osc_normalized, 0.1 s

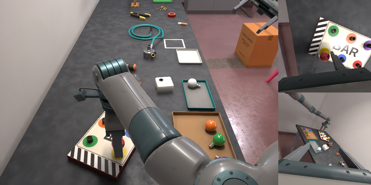R 603 -106 253, 0 97 -26, 91 11 41, 128. L 522 625 61, 0 0 -100, 84 -55 0, 52. Camera 151 827 603, 62 -47 -63, -61 -79 -1

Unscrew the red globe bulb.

[0.000, 0.000, 0.000, 0.000, 0.000, 0.000, -1.00, 0.003, 0.002, 0.002, -0.001, 0.001, -0.197, 0.18]
